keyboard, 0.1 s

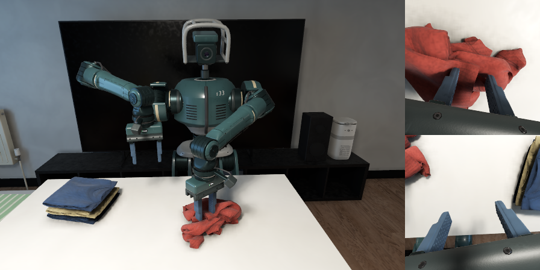R -189 349 758, -1 100 1, -98 -1 -20, 70. L 4 468 629, 0 100 0, -76 0 -65, 42. Base. Camera 1373, 0 33 94, 100 1 0

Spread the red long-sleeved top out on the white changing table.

L> f1
